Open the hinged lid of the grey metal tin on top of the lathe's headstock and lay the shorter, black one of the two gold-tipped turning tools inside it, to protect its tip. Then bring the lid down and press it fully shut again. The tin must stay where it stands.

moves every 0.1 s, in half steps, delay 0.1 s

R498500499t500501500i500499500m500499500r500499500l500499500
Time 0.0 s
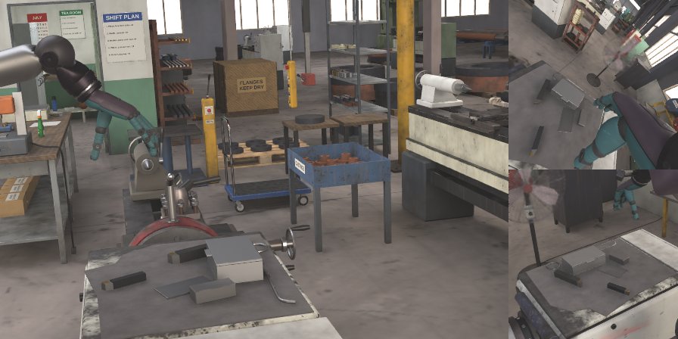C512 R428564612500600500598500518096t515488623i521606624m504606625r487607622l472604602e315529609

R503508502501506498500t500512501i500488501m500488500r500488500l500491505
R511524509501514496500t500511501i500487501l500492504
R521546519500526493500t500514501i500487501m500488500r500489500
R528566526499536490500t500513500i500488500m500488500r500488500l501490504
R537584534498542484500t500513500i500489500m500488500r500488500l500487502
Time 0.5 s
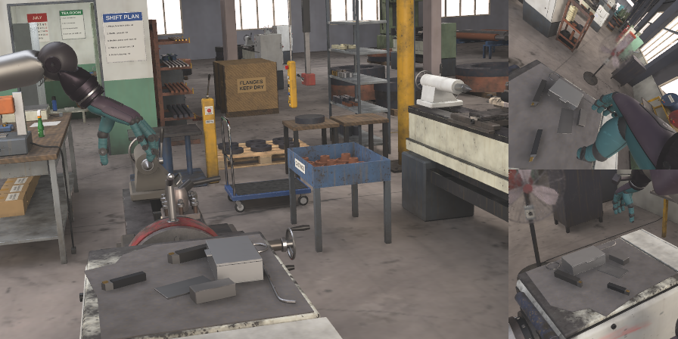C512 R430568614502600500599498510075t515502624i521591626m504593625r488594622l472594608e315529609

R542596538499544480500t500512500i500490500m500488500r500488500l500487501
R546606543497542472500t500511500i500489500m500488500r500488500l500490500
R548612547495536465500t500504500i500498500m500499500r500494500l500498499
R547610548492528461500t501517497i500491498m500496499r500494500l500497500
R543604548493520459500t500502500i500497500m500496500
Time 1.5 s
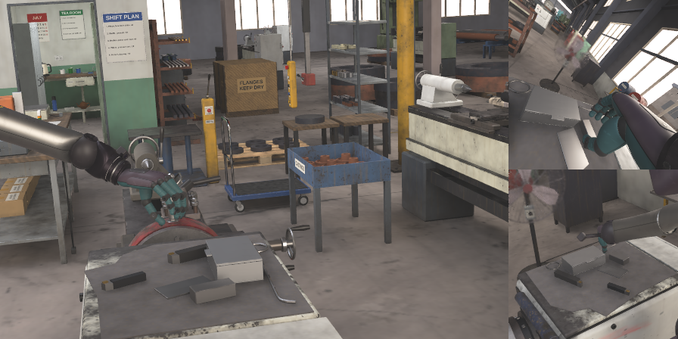C512 R448606628538592487588460475038t515521624i521573626m504574625r488574622l473577609e328529610

R560590528497502479500
R553574518499502487500
R537550510
R519528503
hold
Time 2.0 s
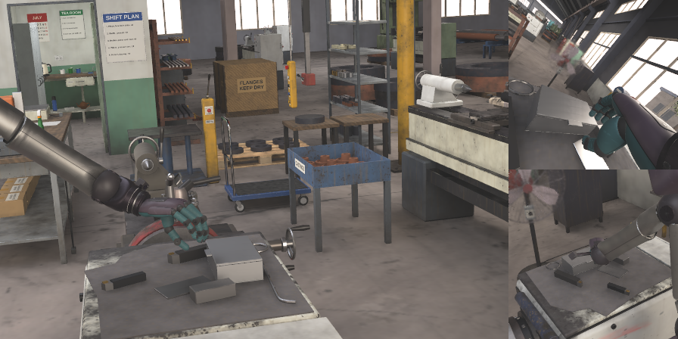C512 R459621633547587485583451475039t515520624i521574625m504574625r488574622l473577609e349533614

hold
hold
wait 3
R496496495
hold
hold
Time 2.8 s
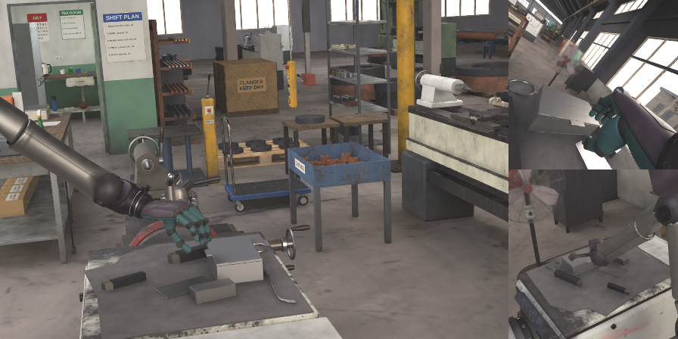C512 R460622634548587485583450474039t515520624i521574625m504574625r488574622l473577609e352534615

hold
hold
R512514496
R525528495
R537538496
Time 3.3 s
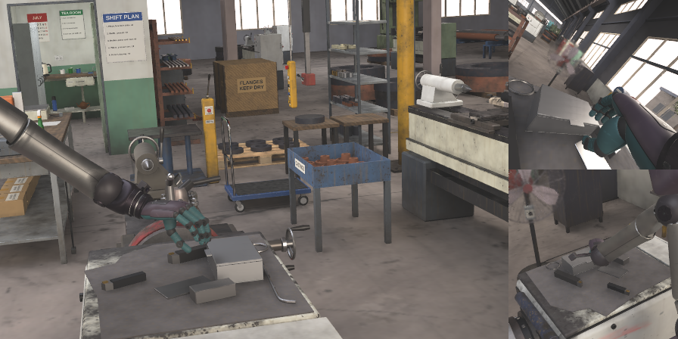C512 R460623633548587485583450474039t515520624i521574625m504574625r488574622l473577609e352534615

R540536501
R539524502
R534512503
R523496501
R513482502
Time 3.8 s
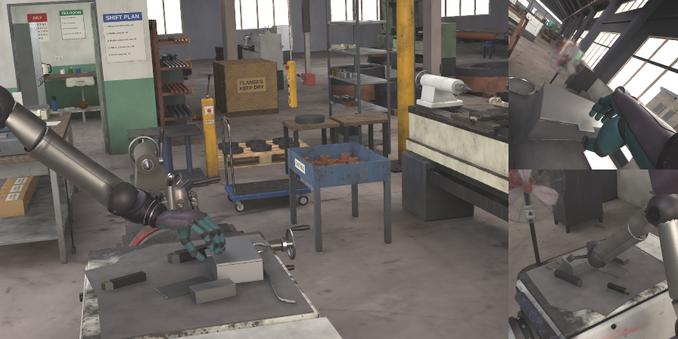C512 R468628634547587485583450474039t515520624i521574625m504574625r488574622l473577609e361538616

R507466500
R506452499
R513432502t501500500
R525414502502500504500
R545400504505500511500
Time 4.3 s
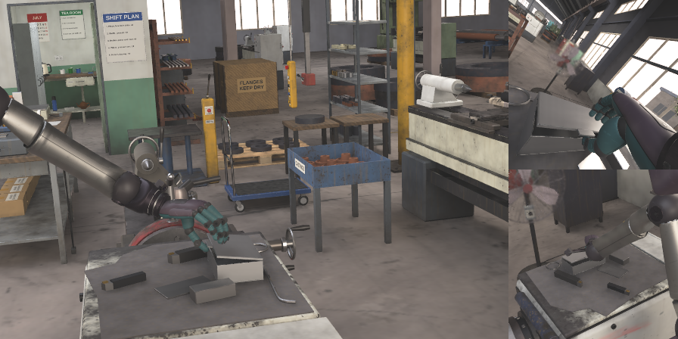C512 R471621634547587485583450474040t514519624i521574625m504574625r488574622l473577609e359537616

R565394507507500519500t501501500
R584402511508500524500
R598416515508498524500
R598440515508498524500e587546481
R592460514507498522500
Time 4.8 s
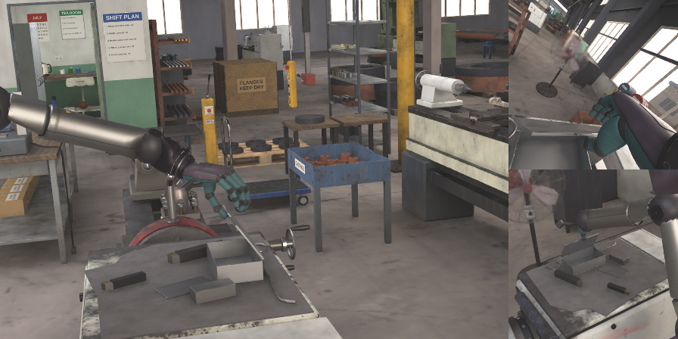C512 R484603636536593488588462472039t515519624i521574625m504574625r488574622l473577609e361538614

R575476510506500516500
R559486506504500512500t500501500
R535492505503500507500
hold
hold
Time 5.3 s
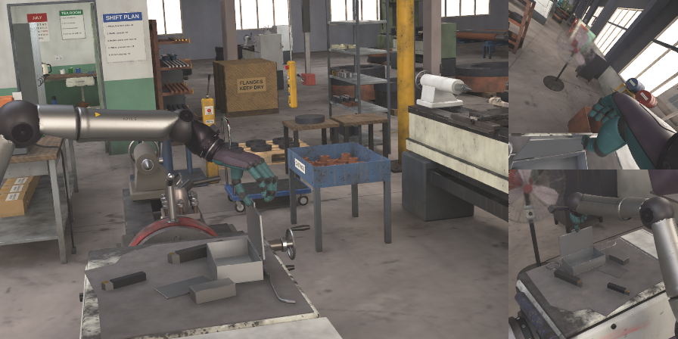C512 R497600639526596491592472471039t515520624i521574625m504574625r488574622l473577609e376547612

hold
hold
hold
R484480494502502501500t500504500i500498500r500497500l500497500
R468464493503506502500t501513498i500493499m500497500
R442464490504512505500t502524493i500487497m500494498r500498500
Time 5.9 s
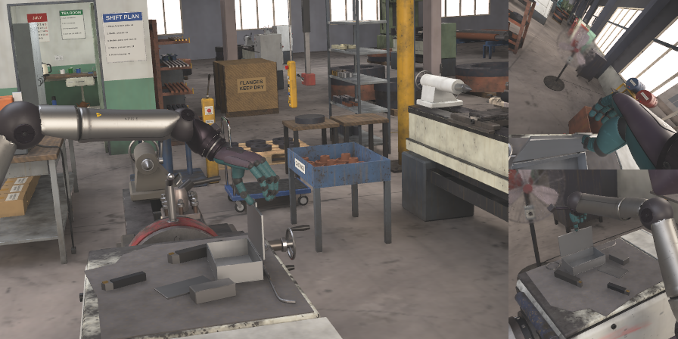C512 R497599639526596492592473471036t515522624i521573625m504573625r488573622l472575609e376547612

R417480488506518506500t502526492i499486496m500492498
R393506484506524509500t499490502i500504501m500500501
R375526481508530510500
R364540476508534513500
R359546473510536514500m500502500e422462494
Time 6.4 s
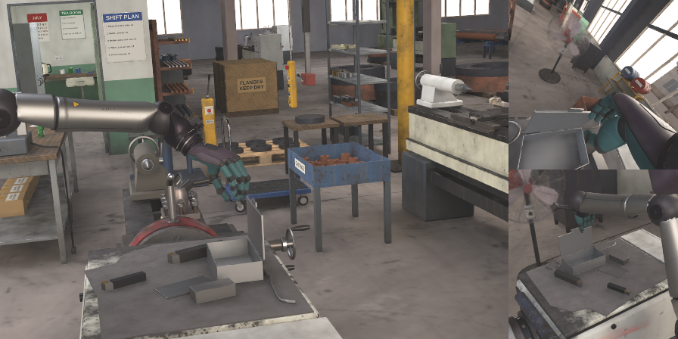C512 R480597636521598492588478458028t515527624i521569625m504570625r488572622l472574609e365540612

R358550472509536516500
R359552470509536516500
R359552470509536516500
R358554472509538516500
R356554471509538516500
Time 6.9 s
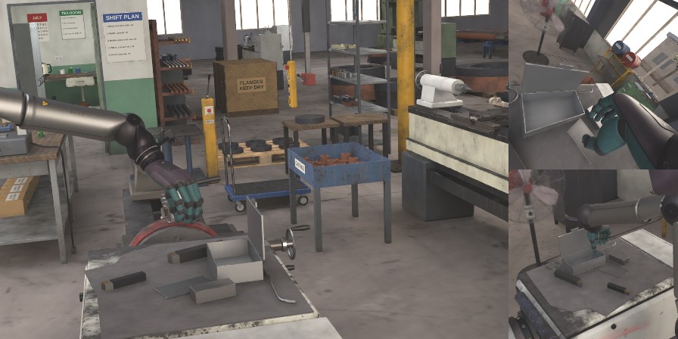C512 R453607632510599495577489437034t515522624i521571625m504571625r488572622l472574609e350533611

R358554472509536516500
R365558472508532513500
R375562474507526512500
R399560478504518508500
R425550483
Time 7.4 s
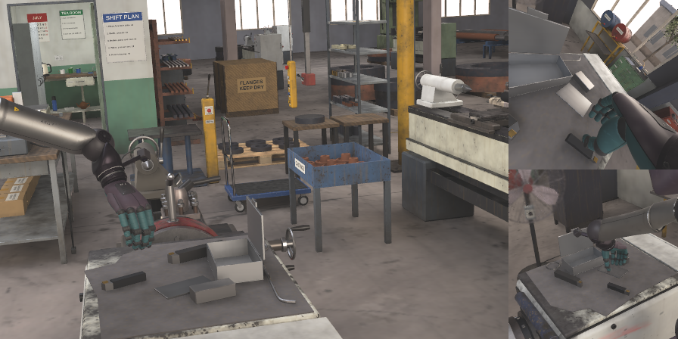C512 R427618627502600499562498422034t515522624i521571625m504571625r488572622l472574609e336530611

R455534489
R476518493
hold
hold
hold
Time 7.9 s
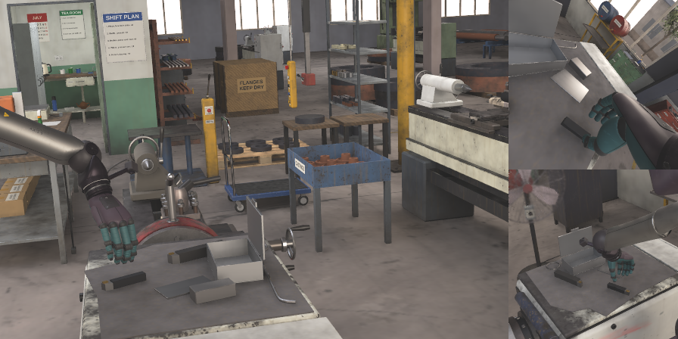C512 R420624625500600500560500420034t515522624i521571625m504571625r488572622l472574609e332529610

hold
R496528499
R494558501502498501500
R494576501
R497572501
R498552499
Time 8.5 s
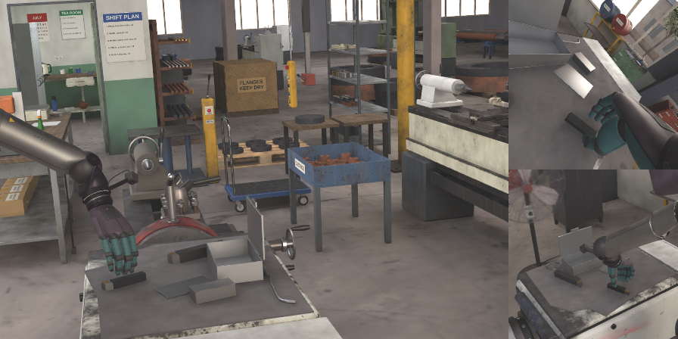C512 R419632626500600500561500421034t515522624i521571625m504571625r488572622l472574609e335530611

R498534499
hold
hold
hold
R498500496
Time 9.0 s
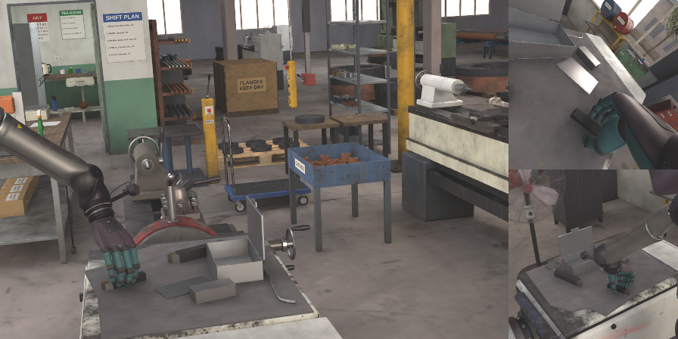C512 R419637626500600500561500421034t515522624i521571625m504571625r488572622l472574609e340530612

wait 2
Rt500506500i500495500m500495500r500495500l500495500
hold
Ri500495500m500495500r500494500l500495500
Rt500505500i500495500m500495500r500494500l500495500
Rt500504500i500495500m500495500r500495500l500495500
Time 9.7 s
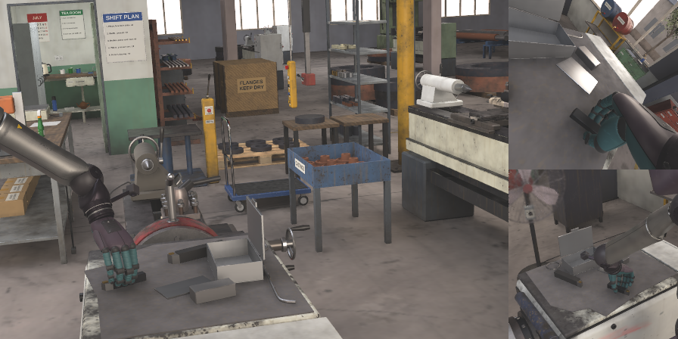C512 R419637626500600500561500421023t515528624i521566625m504566625r488566622l472568609e340530612

Rt500504500i500499500m500495500r500494500l500495500
Rt500504500m500495500r500494500l500494500
Rt500504500m500501500r500494500l500494500
Rt500504499i500497499m500498499r500498499
Rt501513496i500492498m500496498r500496499
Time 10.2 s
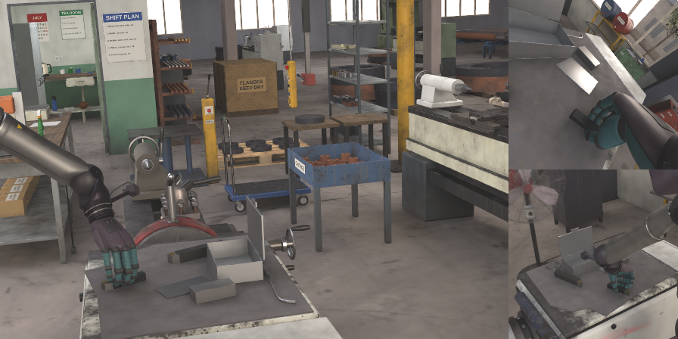C512 R420637626500600500561500421016t515532625i521564626m504562626r487560623l472559609e340530612

Rt502522491i499487496m500493497r501495498
Rt502524490i499486496m500493497
R498498499t502524490m501493497r501495498
R498490499
R498478499i500486495
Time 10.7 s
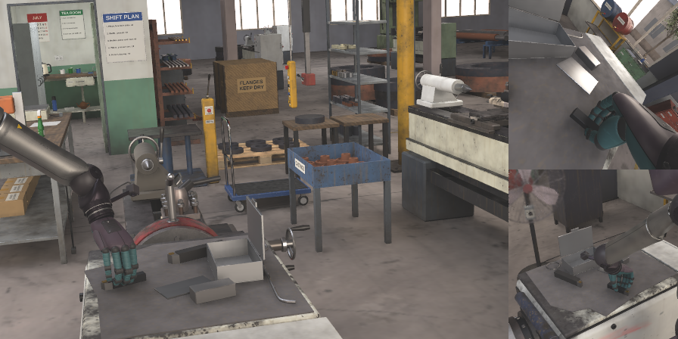C512 R419637626500600500561500421013t516534624i521562626m504561625r488559622l472558609e340530612

R501454498
R507432500
R522420503
R533422505
R531442504
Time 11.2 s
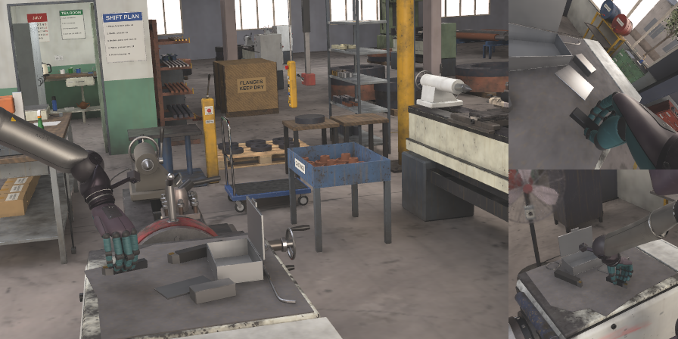C512 R421628626500600500561500421013t517534624i521563626m505561625r488558622l472558609e336530611

hold
hold
R501492498
hold
Rt500523491m500493498
